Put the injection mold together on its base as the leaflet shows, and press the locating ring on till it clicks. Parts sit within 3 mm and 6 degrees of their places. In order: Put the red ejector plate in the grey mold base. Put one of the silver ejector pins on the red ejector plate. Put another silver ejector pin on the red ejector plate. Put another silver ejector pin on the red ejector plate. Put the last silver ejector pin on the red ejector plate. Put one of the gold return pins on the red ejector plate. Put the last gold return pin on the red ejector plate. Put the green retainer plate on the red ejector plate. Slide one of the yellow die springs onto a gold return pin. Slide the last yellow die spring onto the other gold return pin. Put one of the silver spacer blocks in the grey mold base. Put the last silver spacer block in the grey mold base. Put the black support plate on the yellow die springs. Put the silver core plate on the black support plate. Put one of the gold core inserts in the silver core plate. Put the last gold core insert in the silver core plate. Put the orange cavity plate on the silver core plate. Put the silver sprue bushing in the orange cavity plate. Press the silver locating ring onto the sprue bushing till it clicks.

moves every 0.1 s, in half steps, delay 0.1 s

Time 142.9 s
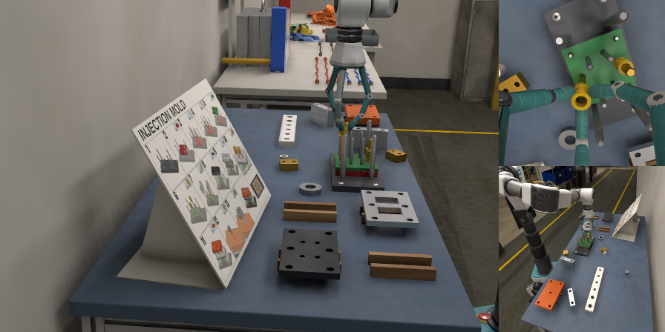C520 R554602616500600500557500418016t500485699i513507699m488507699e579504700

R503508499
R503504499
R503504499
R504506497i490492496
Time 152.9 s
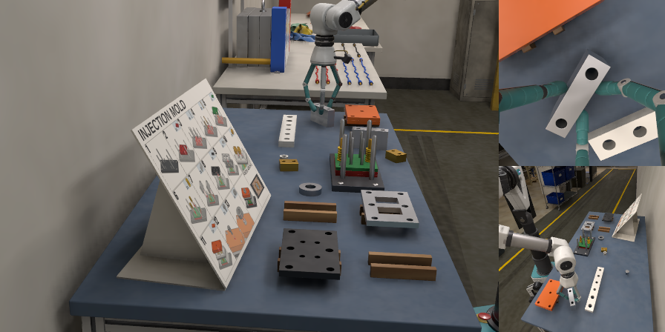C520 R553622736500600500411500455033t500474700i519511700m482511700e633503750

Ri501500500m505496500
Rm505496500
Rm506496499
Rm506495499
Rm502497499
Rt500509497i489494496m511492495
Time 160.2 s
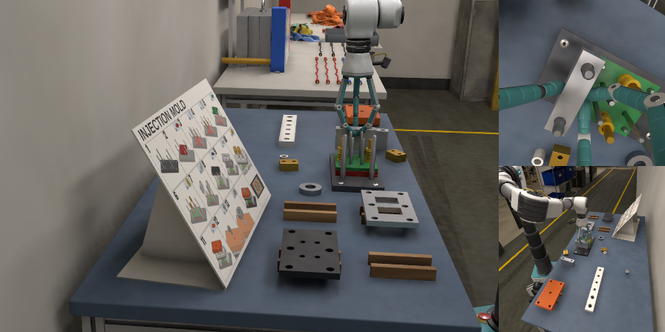C520 R563612629503600499485499401016t500472699i508505697m497505698e586509712

R504530497
R504516497
hold
R503498499
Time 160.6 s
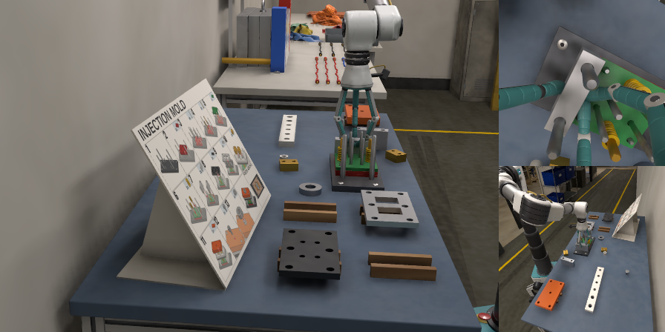C520 R563618629503600499485499401016t500472699i508505697m497505698e586511711

hold
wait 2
R503498499t500522494i495491497m507490496
Rt500507498i499496499m501495499
Rt500499500i501500500m499500500
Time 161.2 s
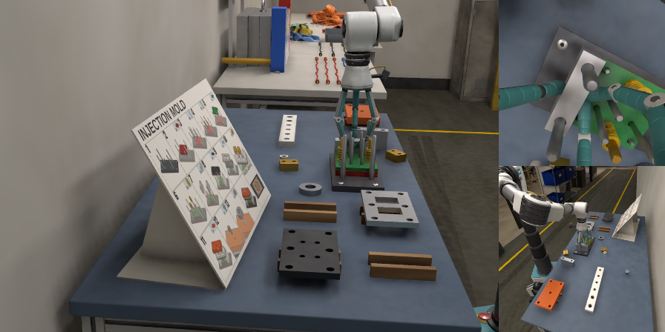C520 R563618629503600499485499401018t500472699i508506697m497506698e586511711

Rt500498500
Rt500498500i502500500m498500500
Rt500498500i503500500m497500500
Rt500495500i508504500m492503500
Rt500494500i516508501m482507500
Rt500497500i514508502m477509501
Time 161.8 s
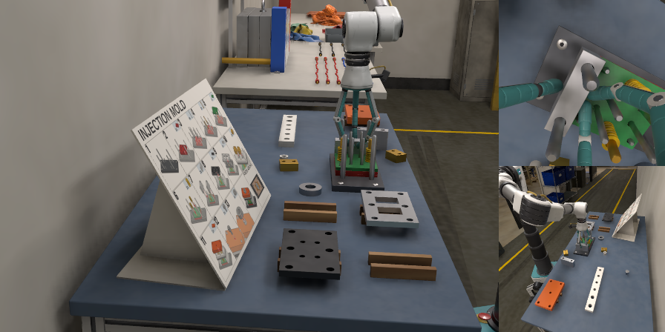C520 R563618629503600499485499401029t500466699i514508697m491509698e586511711

Rt500501500i508504502m486505501
Rt500503500i502501501m495501501
Rt500504500
Rt500504500
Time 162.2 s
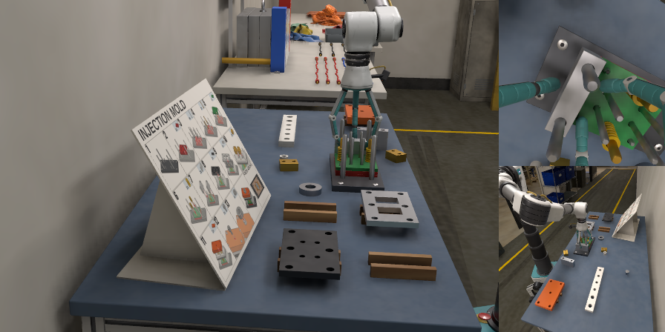C520 R563618629503600499485499401049t500466699i525515699m474515699e586511711

Rt500504500m501500500
hold
hold
R501496498
R502482496
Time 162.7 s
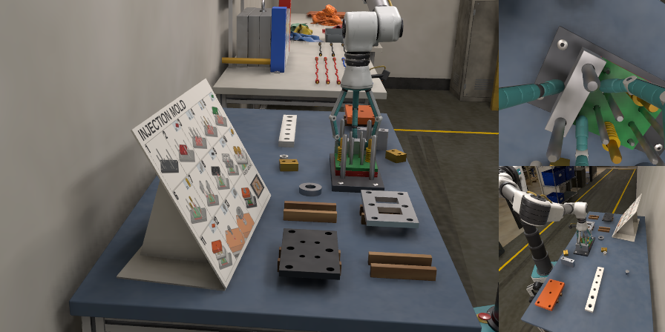C520 R563618629503600499485499401046t500470699i525515699m475515699e586511711

R502462496
R504436497t500501501
R503418499
R503408499
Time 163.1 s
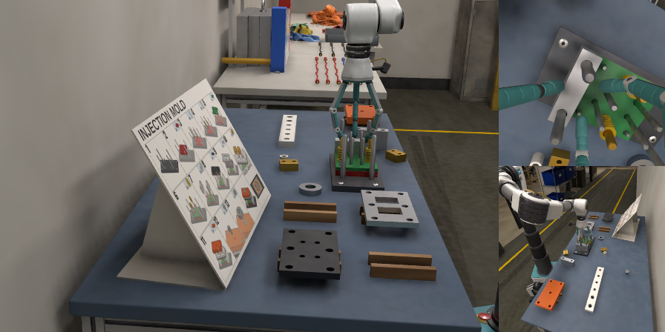C520 R563609629502600499485499401046t500471700i525515699m475515699e587507713

R503408499e507452517
R503420499t500500499e505460512
R504436497e504466509
R503462499e504482506
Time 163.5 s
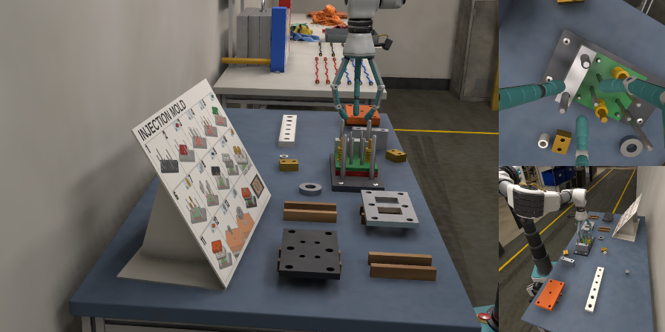C520 R563596629502600498485499401045t500471699i525515699m475515699e587500715

R501480498e504490506
R503494499e503500504
hold
hold
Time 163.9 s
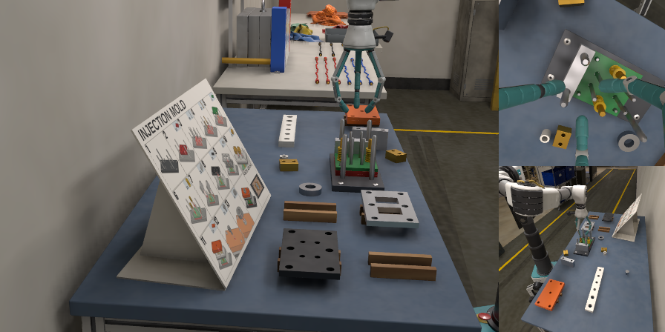C520 R563593629503600499485499401045t500471699i525515699m475515699e587499715

hold
B500502499
B501508496
B503517492
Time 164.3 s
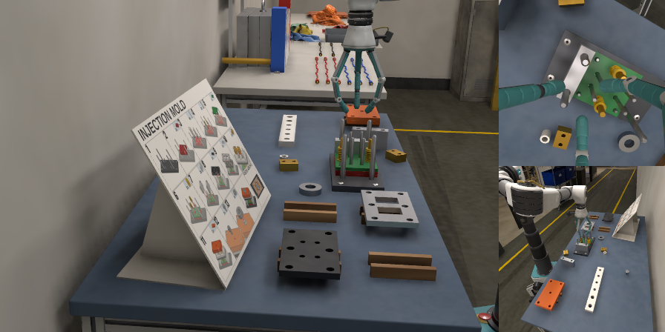C520 R563594629503600498485499401045t500471699i525515699m475515699e588499714

R504496493500500500500 B504528487
B506538482
B507546479
B508552476
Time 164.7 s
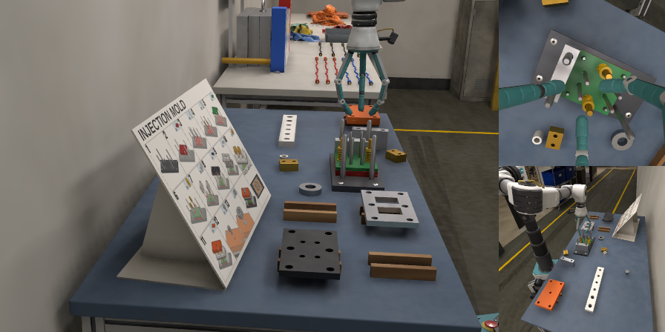C520 R566593620503600498480499402045t500471699i525515699m475515699e594499703

B509557473
B511562470
B511565468
B511568467
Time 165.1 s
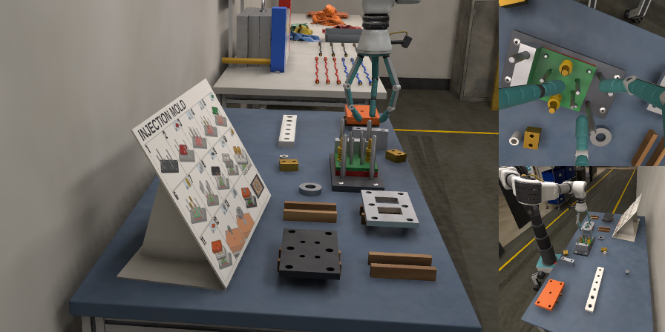C520 R569593603502600498472499404045t500471699i525515699m475515699e604499684

B512569467
B512569467
B511567468
B510564469
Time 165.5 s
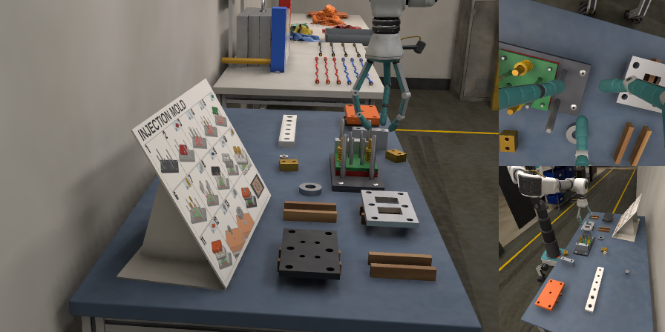C520 R571593584502600498462499407045t500471699i525515699m475515699e614499662

B510560472
B509554475
B508547477
B506539481
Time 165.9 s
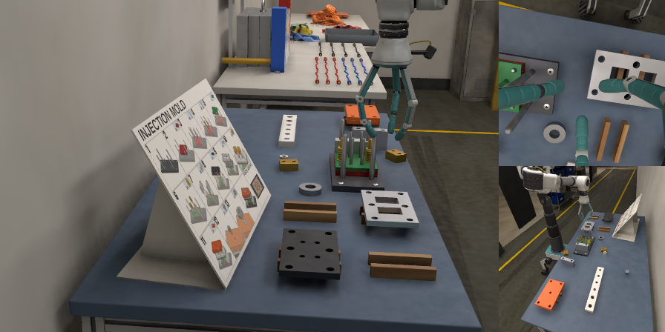C520 R571593569502600498455499411045t500471699i525515699m475515699e621499645

B504531485
B503522490
B502512494
hold
